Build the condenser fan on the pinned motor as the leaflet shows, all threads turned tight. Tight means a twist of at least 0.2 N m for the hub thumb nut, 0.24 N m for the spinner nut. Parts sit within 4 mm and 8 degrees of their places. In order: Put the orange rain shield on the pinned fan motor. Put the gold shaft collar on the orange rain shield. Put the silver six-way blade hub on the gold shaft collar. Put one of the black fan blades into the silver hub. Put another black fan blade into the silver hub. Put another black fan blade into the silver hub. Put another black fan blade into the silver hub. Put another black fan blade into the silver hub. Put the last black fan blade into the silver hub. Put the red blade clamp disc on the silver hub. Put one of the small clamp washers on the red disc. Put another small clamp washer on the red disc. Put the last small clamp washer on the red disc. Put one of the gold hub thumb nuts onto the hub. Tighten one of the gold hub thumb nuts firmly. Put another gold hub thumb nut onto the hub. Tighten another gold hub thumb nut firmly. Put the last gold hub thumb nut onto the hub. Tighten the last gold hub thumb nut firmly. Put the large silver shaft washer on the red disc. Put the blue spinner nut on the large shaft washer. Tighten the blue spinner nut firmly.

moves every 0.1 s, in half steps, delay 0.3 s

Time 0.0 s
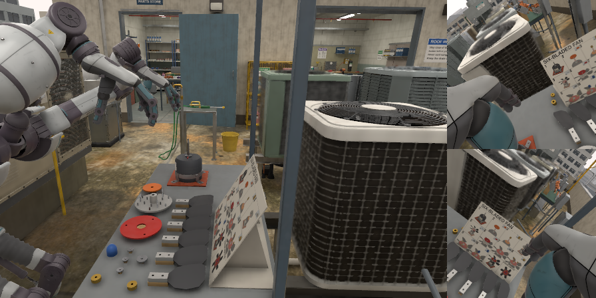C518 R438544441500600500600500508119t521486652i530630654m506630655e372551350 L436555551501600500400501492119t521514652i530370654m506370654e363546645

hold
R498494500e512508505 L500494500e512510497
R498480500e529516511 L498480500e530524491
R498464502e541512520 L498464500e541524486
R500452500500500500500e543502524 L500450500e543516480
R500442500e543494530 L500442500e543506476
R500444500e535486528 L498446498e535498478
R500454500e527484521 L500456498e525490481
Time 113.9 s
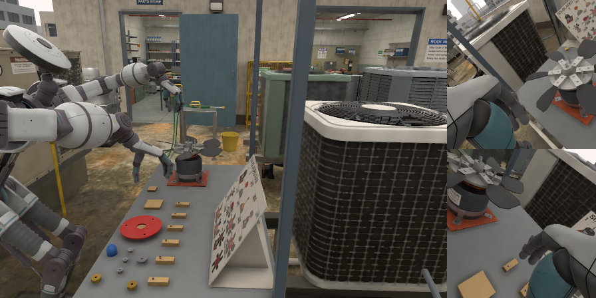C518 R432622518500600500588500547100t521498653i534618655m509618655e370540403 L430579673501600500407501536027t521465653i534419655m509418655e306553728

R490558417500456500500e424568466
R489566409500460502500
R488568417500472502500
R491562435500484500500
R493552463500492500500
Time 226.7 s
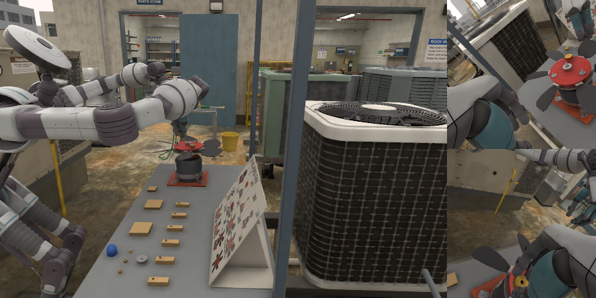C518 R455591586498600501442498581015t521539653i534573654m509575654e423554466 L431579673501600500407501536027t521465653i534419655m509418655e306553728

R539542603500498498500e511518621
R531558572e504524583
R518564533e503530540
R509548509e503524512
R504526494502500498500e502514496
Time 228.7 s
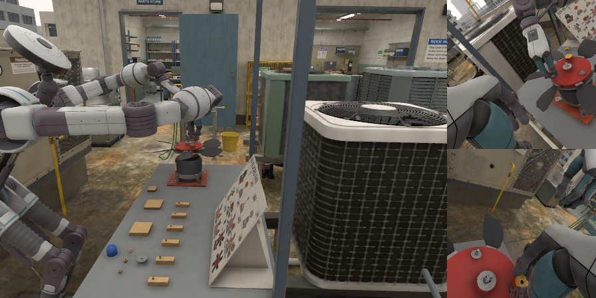C518 R467605619499600501437498578015t522539653i533574655m508575654e429559507 L430579673501600500407501536027t521465653i534419655m509418655e306553728

Rt501513497i499491497m500495498
hold
R500500500
hold
R500500500500502500500
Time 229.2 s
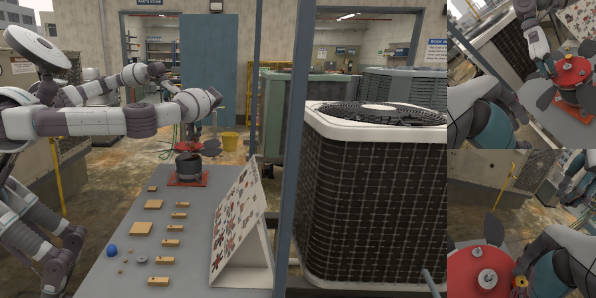C518 R467606619499600501437498578015t522539653i534574655m508575654e429560507 L431579673501600500407501536027t521465653i534419655m509418655e306553728

R500502500500516500500
R500504500502532500500e499494456
R500506498502550500500t501515496m500494498
R500504498502562500500t502517495i498491497m500493497
R498506500500568500500t502519494i497490496m500492497e495468433
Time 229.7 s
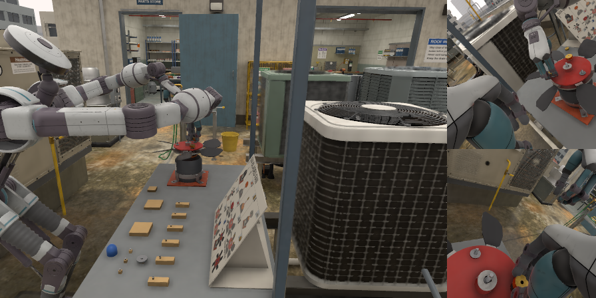C518 R468607619499600501443498582015t521538653i534574655m508575654e429560506 L431579673501600500407501536027t521465653i534419655m509418655e306553728

R498502500502568500500t503519494i497489496
R498502500502568500500e490440449
R500502500502568500500
R498502500500566500500e485414483
R498502502500562498500
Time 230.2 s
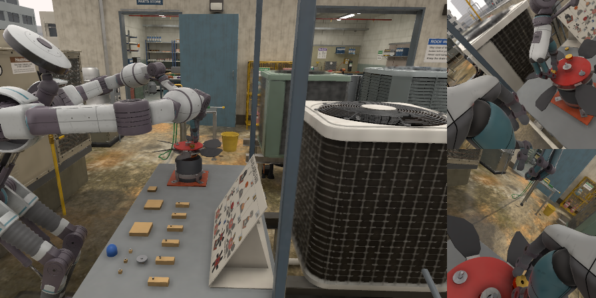C518 R467608619500600502494498600015t520539653i533573654m509575654e428554491 L431579673501600500407501536027t521465653i534419655m509418655e306553728

R498502502500560498500
R498504502500562500500
R498504502500564500500e497476520
R498504502498570500500e509526517
R498504502498578500500e514542527
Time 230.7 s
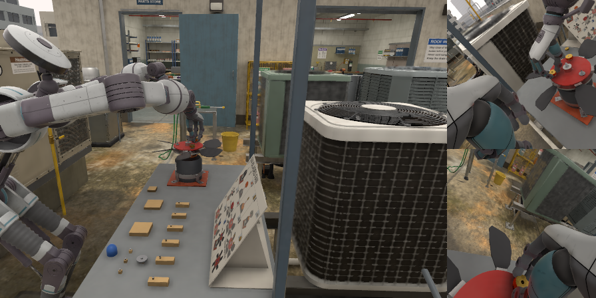C518 R467608619501600502544498590015t520539653i533573654m509575654e424534487 L430579673501600500407501536027t521465653i534419655m509418655e306553728

R500504502498590500500
R498504502498598500500
R498502502498606500500e499478602
R500504502498612500500
R500504502496616500500e491492630
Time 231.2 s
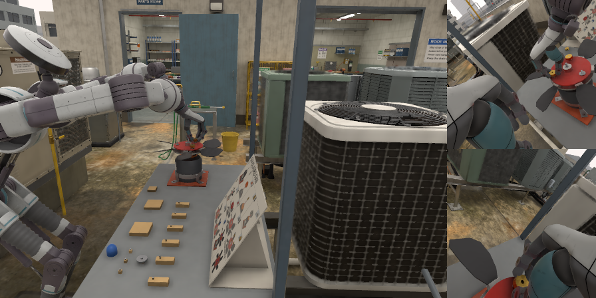C518 R467608619500600501593499537015t520539653i533574654m509575654e425535493 L431579673501600500407501536027t521465653i534419655m509418655e306554728

R498504500496620502500
R498502502496618502500e493550620
R498502502498614502500
R496504500498604502500
R496504500498590502500t505519494e480516585 Le498500500
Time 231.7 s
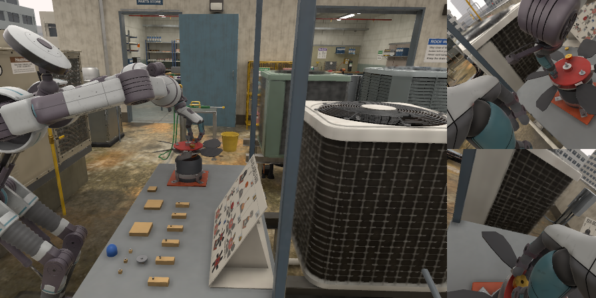C518 R467608619501600502582500442015t521539653i533574654m509575654e424533520 L430579673501600500407501536027t521465653i534419655m509418655e306554728

R496502500498560502500e482492561
R496500502498528502500
hold
Rt502519494
Rt502516496i498491497m500494498
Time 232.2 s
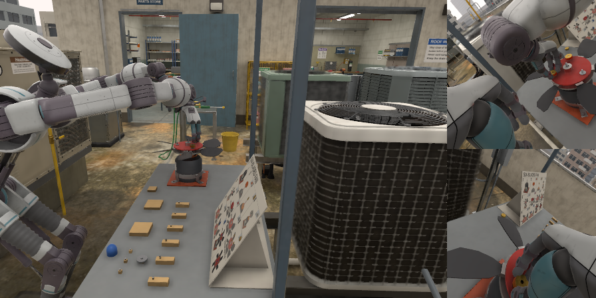C518 R467608619501600501524501403015t522539653i533574654m509575654e421541541 L431579673501600500407501536027t521465653i534419655m509418655e306553728

R498502500500502500500t501507498i499496499m500497499e498492504
R498500500500506500500t501500500i500501500m500501500e496490504
R498500500500486502500t500499500e503496490
R500500500500452502500i500501500m500501500e513500461
R500502498500420500500t500499500m500501500e523508428
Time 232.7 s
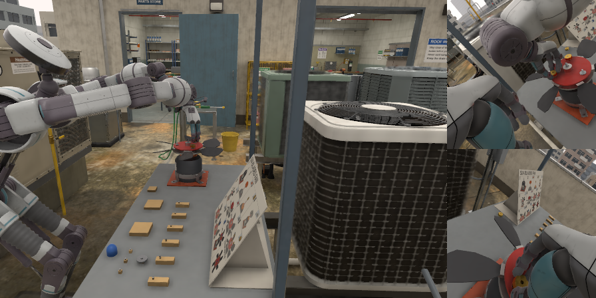C518 R467608619501600500520500402016t522538653i533574655m509575654e420540543 L431579673501600500407501536027t521465653i534419655m509418655e306553728

R500498498500398498500t500498500i500501500m500502500
R500500500500388500500t500495500i500505500m500506500e518476393
R500498500500386500500i500507499m500506500
R498500500502386500500t499498500i500505500
R498500498502388500500t499501500i500502500m500501500
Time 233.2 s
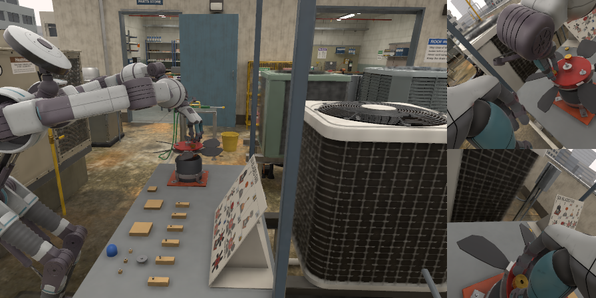C518 R467608619500600499570499429022t522535653i534577655m509578654e423540531 L431579673501600500407501536027t521465653i534419655m509418655e306554728

R500500496504394500500
R502498496504398502500e502520392
R502500498504404502500
R502500500502408500500e499532426
R502500500504414500500
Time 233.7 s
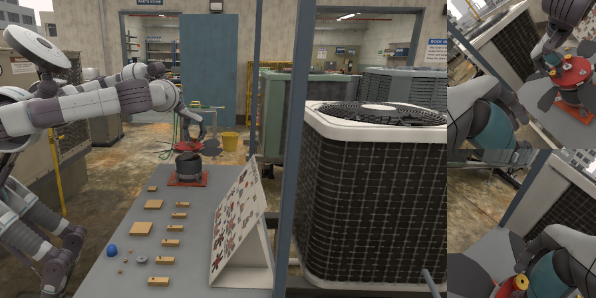C518 R466608619500600499598500518029t521533653i534583655m509583654e427539503 L431579673501600500407501536027t521465653i534419655m509418655e305553728

R504498498504420502500e499534458 Le500498500
R504504498502426504500
R504500500502430502500
R502500500502430502500
R504500500502428502500
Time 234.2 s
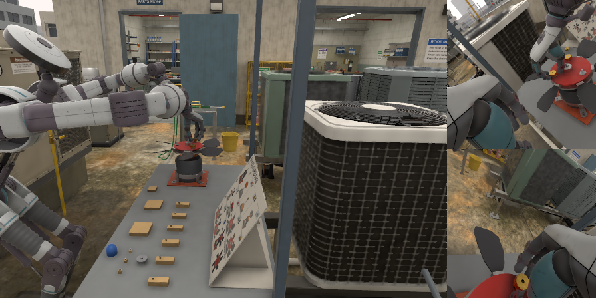C518 R466608619501600499557500582029t521533653i534583655m509582654e427546487 L430579673501600500407501536027t521465653i534419655m509418655e305553728

R504500500500424504500
R502502500500420504500
R500500502500416502500
R500502502500410502500
R500500502498404502500
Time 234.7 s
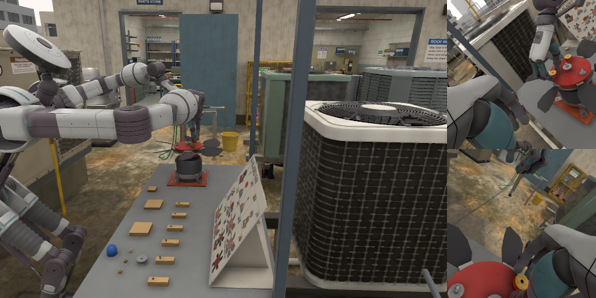C518 R467608619501600500496500600028t521534653i534583655m509582654e428560488 L431579673501600500407501536027t521465653i534419655m509418655e306553728

R500500504496396502500t500503500i500498500m501498500e496496636
R500500504496390502500t500506500i500495500m501496500
R498500504496390502500i500495500m500496500e479462657
R498498504496402502500t500505500i500495500m500496500e470446640
R498494502496426500500t500500499i500495500m500496500e474440608
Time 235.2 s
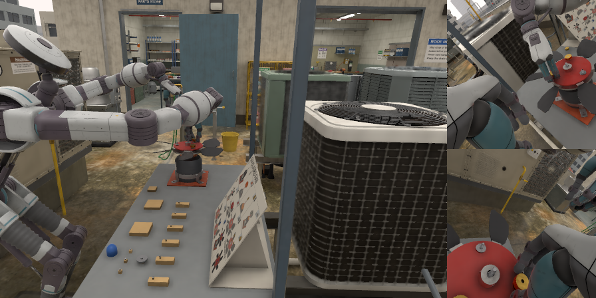C518 R467608619501600501423500564026t521535653i534582655m509581654e428568511 L431579673501600500407501536027t521465653i534419655m509418655e306553728

R498494500496460500500t500501499i500499500m500501500
R498496498496486500500t500506498i499498499m500499499
Rt500512497i499497498m500497498
hold
R500498500498510500500t501512497i500497499m499496498
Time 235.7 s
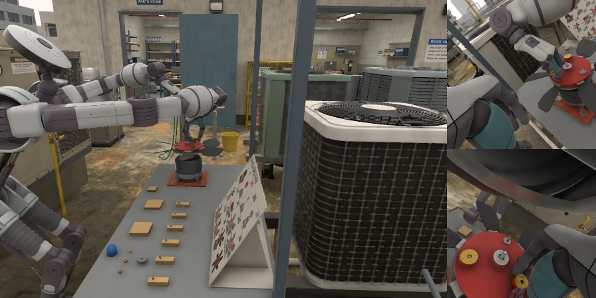C518 R467608619500600501400500506020t522537653i534576655m509578654e423558539 L430579673501600500407501536027t521465653i534419655m509418655e306553728

R498498500498538500500i499496499m499495498
R498498500500570500500t501512497e523504401
R500498498502596500500i499495499
R500498496502610500500e522500341
R498498498504614500500
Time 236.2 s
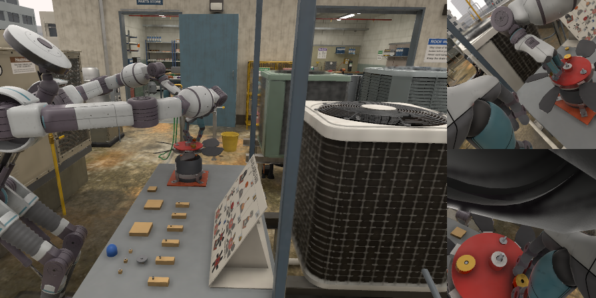C518 R467608620500600499402500522017t521540653i534576654m509578654e424558537 L430579673501600500407501536027t521465653i534419655m509418655e306553728

R498498500504610500500e504480358
R498498500504602500500
R498498500504592500500e491444409
R500498502506584500500
R500498502504576498500
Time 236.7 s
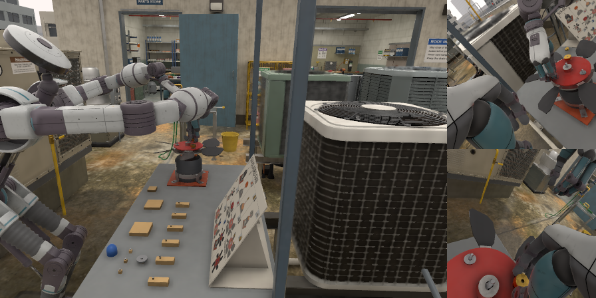C518 R467608619500600498451502587016t520540653i534576654m508578654e429557503 L431579673501600500407501536027t521465653i534419655m509418655e306553728

R500498502504570498500e482410477
R500498502502566498500t503511498
R500498502502566500500
R498498502500564500500
R498500502500564500500e484440527
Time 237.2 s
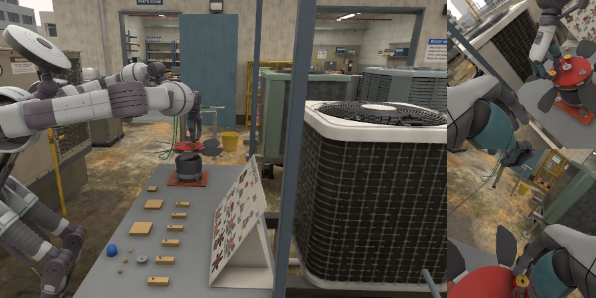C518 R466608619500600500527500596016t520540653i534576654m508577654e426539488 L431579673501600500407501536027t521465653i534419655m509418655e306553728

R500500502500568498500e498486524
R500500502500572498500e513532519
R502500502500582500500e513530539
R502500502498594500500
R502500504498606500500
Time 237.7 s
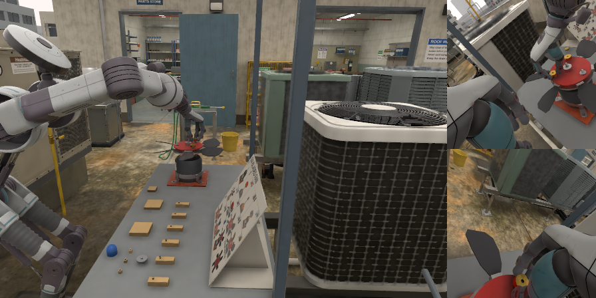C518 R466608619499600500575500566016t520540653i534576655m508578654e422523493 L430579673501600500407501536027t521465653i534419655m509418655e306553728

R500500504498614498500e491480620
R500500502496620500500
R500500502496622500500
R500500502496622500500e502570614
R500500500496618502500t503510497e504594605
